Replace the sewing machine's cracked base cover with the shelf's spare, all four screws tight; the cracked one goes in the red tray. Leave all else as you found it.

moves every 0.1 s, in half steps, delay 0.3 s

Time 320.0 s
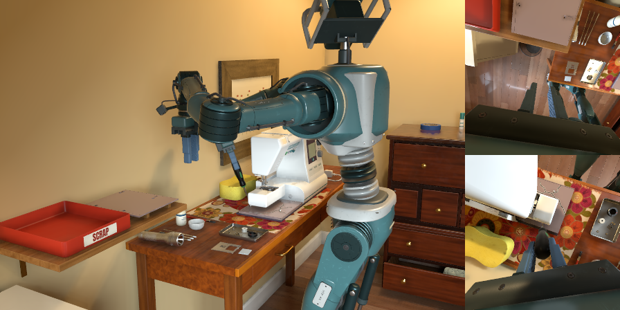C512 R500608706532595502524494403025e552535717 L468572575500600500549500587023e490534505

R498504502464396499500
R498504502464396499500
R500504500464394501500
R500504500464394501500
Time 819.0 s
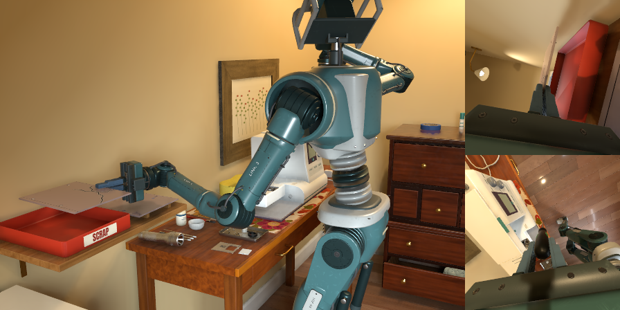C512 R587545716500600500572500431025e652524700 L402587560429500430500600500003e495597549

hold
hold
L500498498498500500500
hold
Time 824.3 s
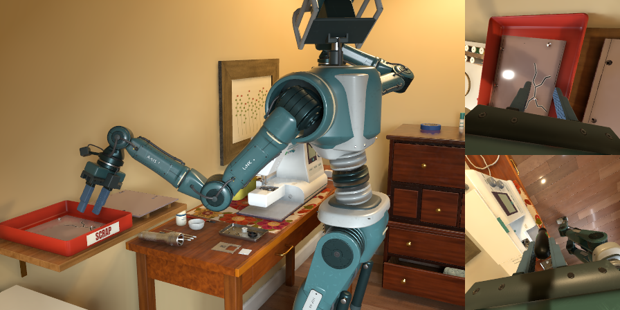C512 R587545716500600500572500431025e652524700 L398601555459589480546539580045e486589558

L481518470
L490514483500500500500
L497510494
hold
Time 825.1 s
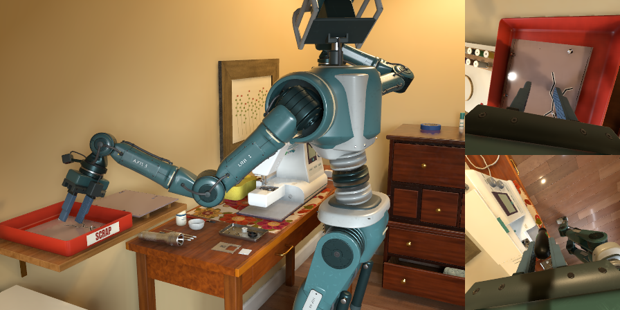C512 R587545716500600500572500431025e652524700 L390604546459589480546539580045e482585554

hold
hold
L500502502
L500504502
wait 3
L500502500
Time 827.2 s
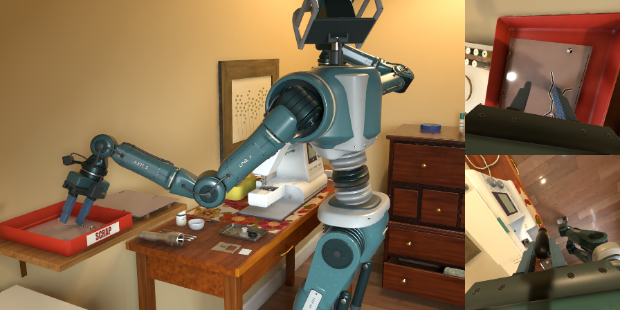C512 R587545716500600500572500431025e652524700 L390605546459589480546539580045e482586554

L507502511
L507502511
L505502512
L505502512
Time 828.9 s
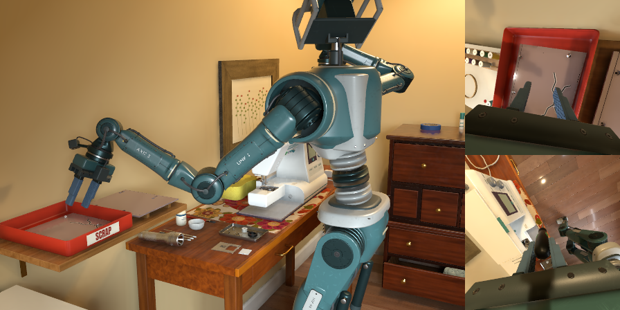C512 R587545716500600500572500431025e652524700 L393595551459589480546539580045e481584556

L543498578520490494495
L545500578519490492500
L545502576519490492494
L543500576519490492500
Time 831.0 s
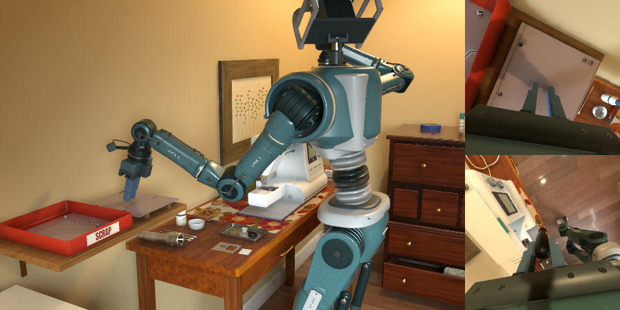C512 R587545716500600500572500431025e652524700 L418605594472596509531500595019e497590581

hold
L500502500
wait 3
L500502500
hold
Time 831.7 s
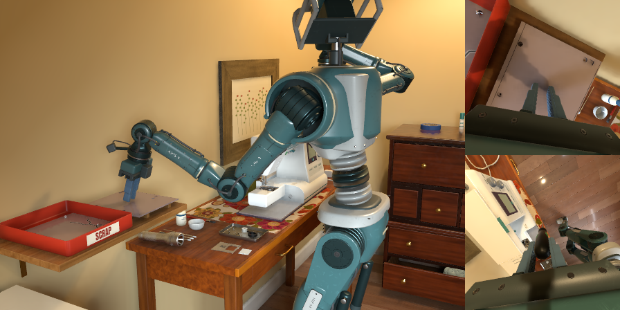C512 R587545716500600500572500431025e652524700 L418605594472596509531500595019e498590581

hold
hold
hold
L500502500
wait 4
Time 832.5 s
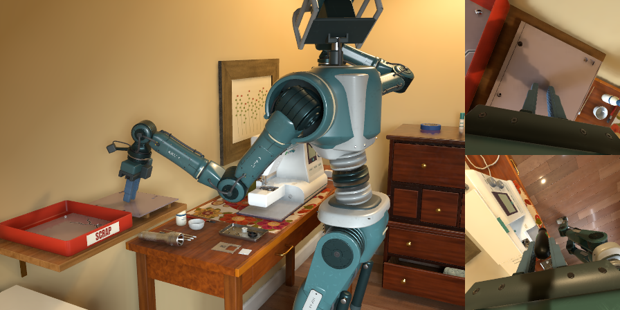C512 R587545716500600500572500431025e652524700 L418605594472596509531500595019e498590581

L500502500
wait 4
L500502500
hold
hold
hold
L500504500
hold
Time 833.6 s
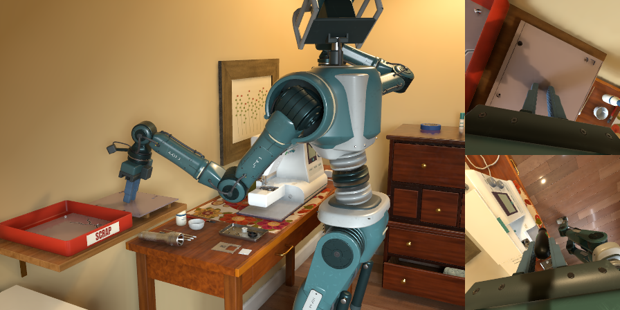C512 R588545716500600500572500431025e652524700 L418606594472596509531500595019e498591581

hold
L500504500500500500500
L500506500
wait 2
L500504500
hold
L500504502
L502504504
L503504506
L503504508
L505504508
L505502508
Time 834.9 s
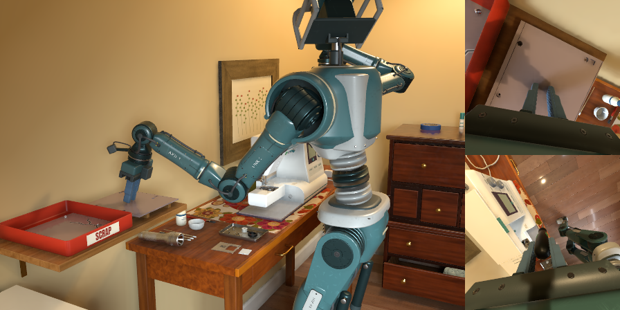C512 R588545716500600500572500431025e652524700 L418606595472595509530500595019e498591581

L503494506
L500486502
hold
hold
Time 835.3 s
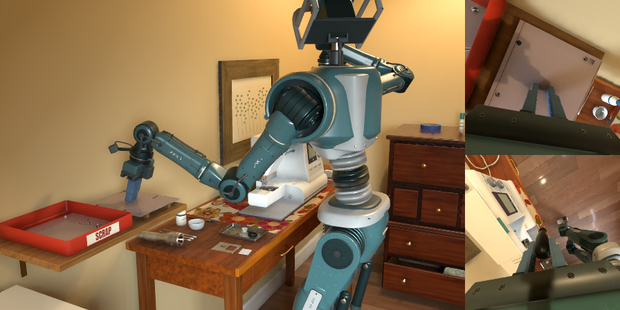C512 R588545716500600500572500431025e652524700 L419606596472595509531500595019e499591582

L500500500
hold
L500494500
L500464500
L500434496
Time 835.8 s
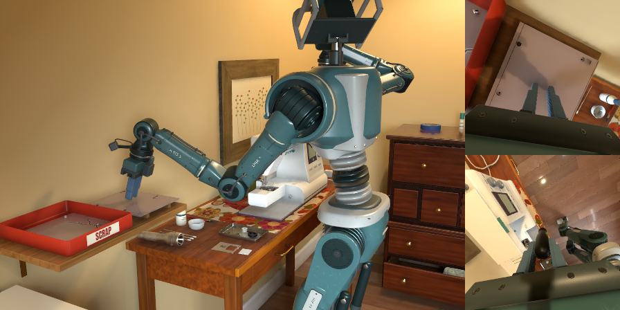C512 R587545716500600500572500431025e652524700 L419604596472596509531500595019e498590582

L500432480500504502500e474476506
L503448462500506502500e488476521
L504468437502512504500e501478532
L507484419503518506500e505482530
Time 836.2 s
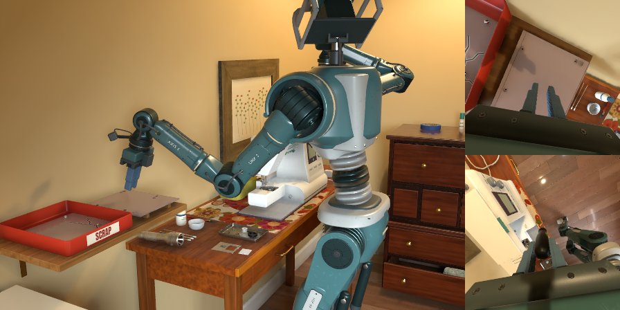C512 R587545716500600500572500431025e652524700 L419595595471595509531500595019e495587583

L510496407503520506500e498482520
L509498403503520506500e487476515
L507498401503520506500e477468512
L507500401503520506500e467458507
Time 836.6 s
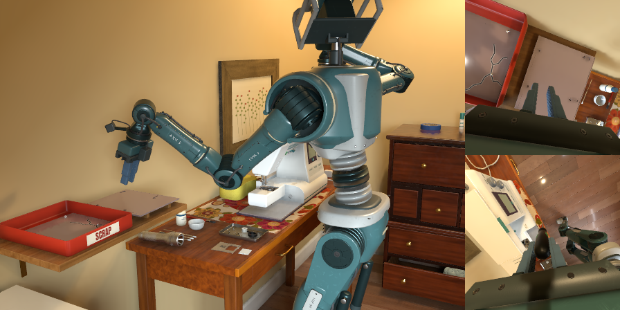C512 R587545716500600500572500431025e652524700 L420588581469594514541499591019e494583588

L509500401503520506500e458452500
L509498401501520506500e451448490
L509498401501518506500e444442479
L508498409503518506500e445444469
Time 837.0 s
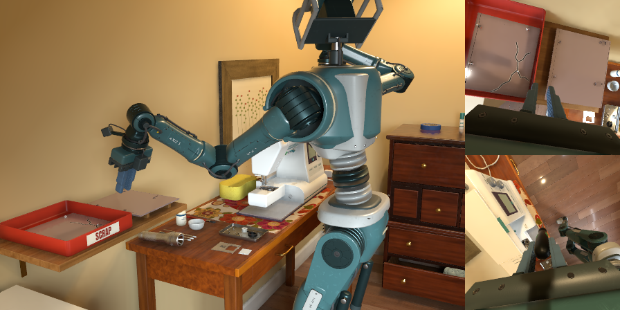C512 R587545716500600500572500431025e652524700 L422588559468592523555499584019e490576590

L505500443502512504500e466464475
L502500480
hold
hold
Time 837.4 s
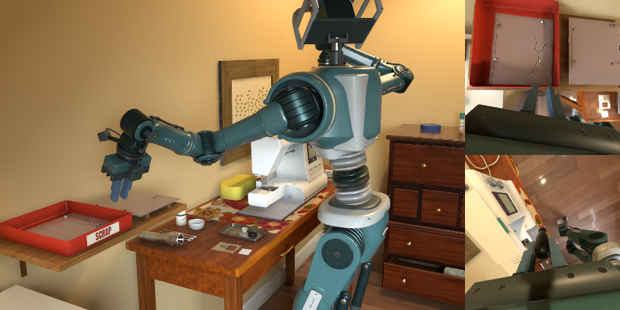C512 R587545716500600500573500431025e652524700 L424587539467590529565499576019e478564586

hold
Le495472514
Le490442525
Le488426525
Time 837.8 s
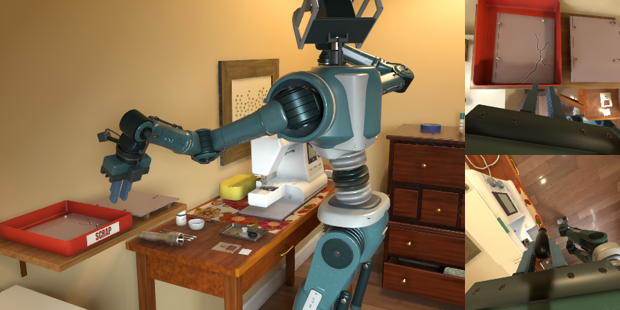C512 R587545716500600500572500431025e652524700 L424588539467590529566500575019e477563585

Le490424521
Le491424515
Le493424509
Le494420505
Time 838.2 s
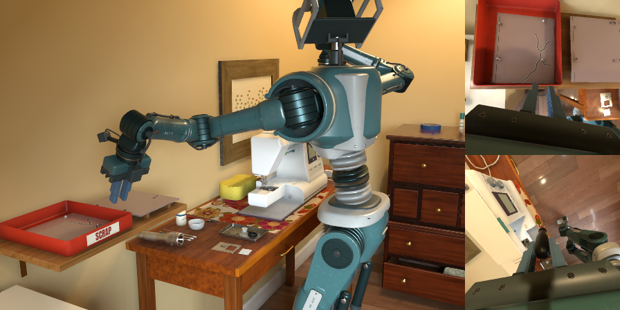C512 R587545716500600500572500431025e652524700 L424588539467590529566500575019e474548590

Le498418500
Le497418492
Le499436490
hold
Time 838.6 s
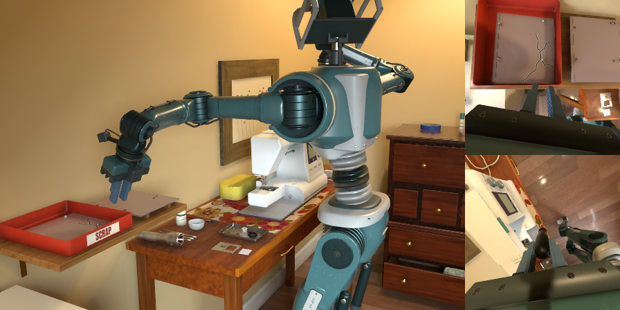C512 R587545716500600500572500431025e652524700 L424588539467590529566500575019e473531591

hold
hold
hold
B498501499
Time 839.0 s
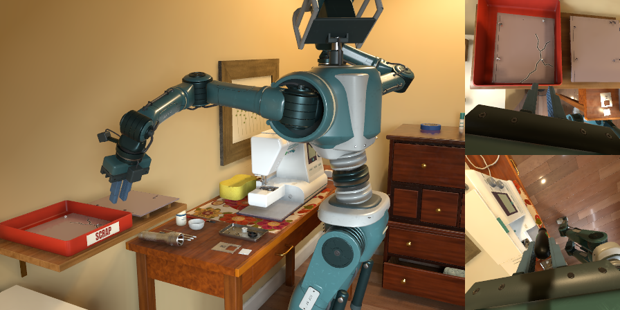C512 R588545716500600500572500431025e652524700 L424587538467590529566500575019e473523589

B490506495
B477515488
L504498496500500500500 B466523481
B459528477
B459528478
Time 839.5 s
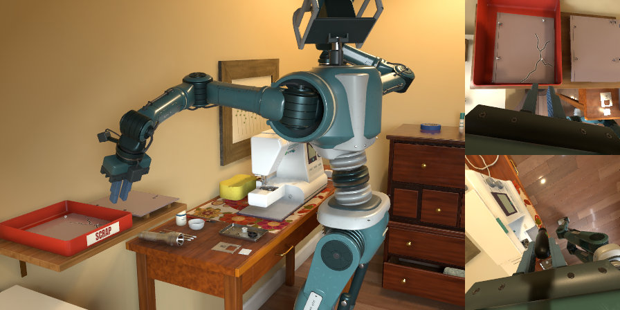C512 R590546714500600500572500430025e657524694 L424588538467590529567500575019e475523587

B465523481
L498502502 B477515487
B491507494
B499504495
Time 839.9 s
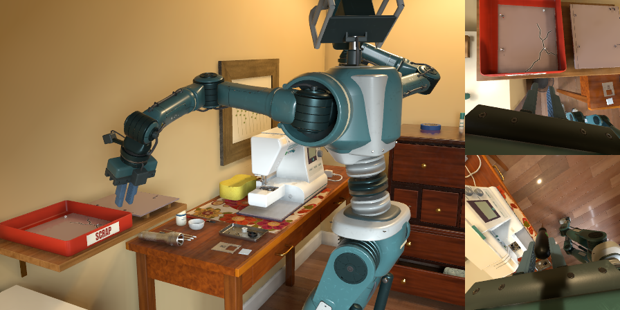C512 R607545693500600501567501426025e672524670 L431587528469590531571500570019e484523575

B500507490
B497514482
B494521475
B492527469
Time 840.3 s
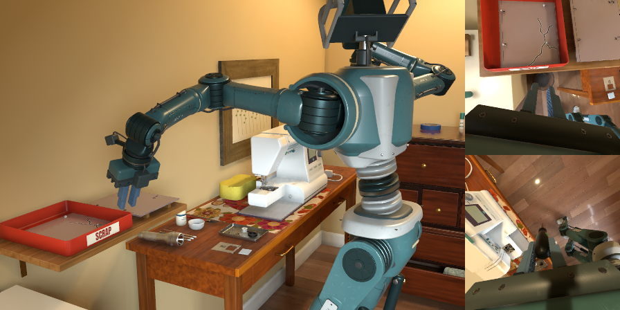C512 R611545688500600500565500424025e675524664 L431588528470590532573500568019e485523573

B492530465
B492533461
B491535458
B491536457
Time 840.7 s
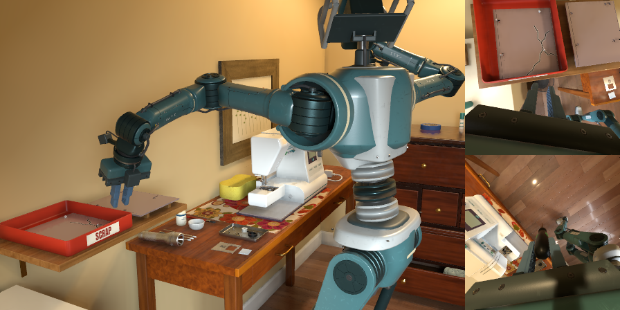C512 R618545676500600500559500419025e679524645 L425587531473590534578500562019e482523572

B492535459
B492533461
B493529464
B494525469
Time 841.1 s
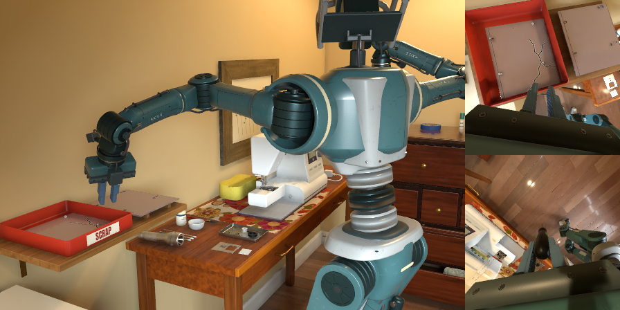C512 R625545657500600500548500412025e682524619 L415587537477590537586500552019e477523571

B495521475
B496516481
B497510488
hold
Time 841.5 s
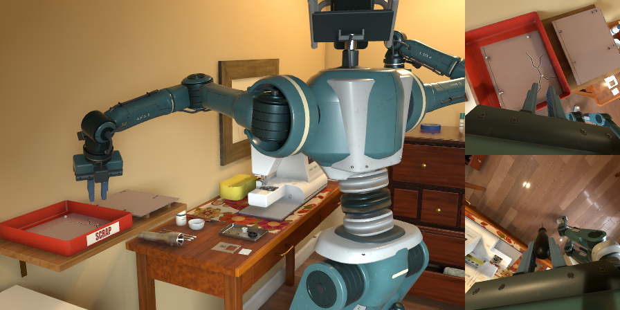C512 R629545641500600501539501408025e682524599 L408587544481590540590500543019e474523571

B500505496
B501511491
B501519484
B501526479
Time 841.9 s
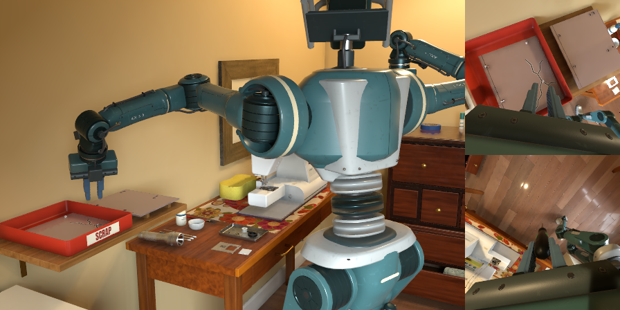C512 R630545636500600501536500407025e682524594 L406588546483590540592500540019e473523571

B501531476
B501532474
B501531474
B501529476
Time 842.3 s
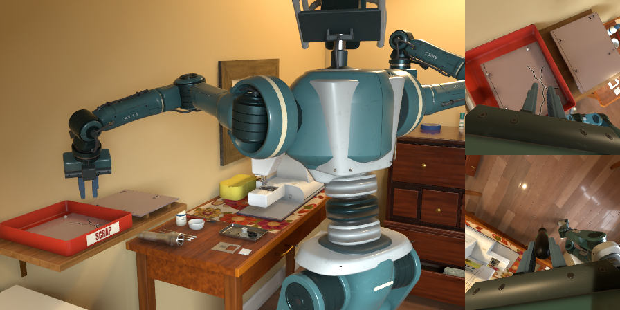C512 R628545628500600500531500405025e677524581 L400587550485590541594500535019e466523571

B501525480
B501519485
B501511491
hold
